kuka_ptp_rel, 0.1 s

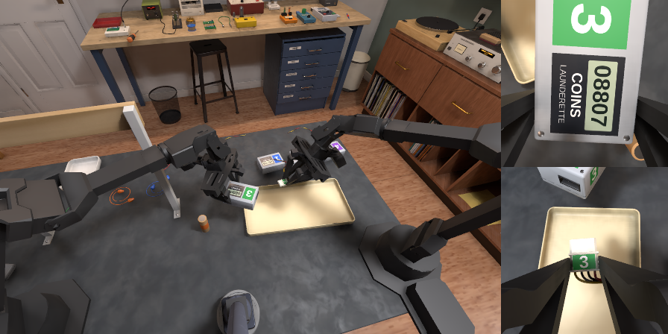R joints 35 -8 121 37 57 103, 281 -189 148, -10 55 -83, 99 9 -6, 22. L joints 61 35 59 12 81 123, 282 -25 125, -14 -19 -97, -89 45 3, 60. Camera -84 -14 664, 64 -11 -76, -18 -98 0

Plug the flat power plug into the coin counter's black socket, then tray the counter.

R: PTP_REL {A1 1.12, A2 0.00, A3 -0.08, A4 -0.36, A5 -1.41, A6 2.72}
R: GRIP(16.6)
L: PTP_REL {A1 0.72, A2 -0.78, A3 0.85, A4 -0.83, A5 -1.20, A6 7.41}
L: GRIP(50.3)
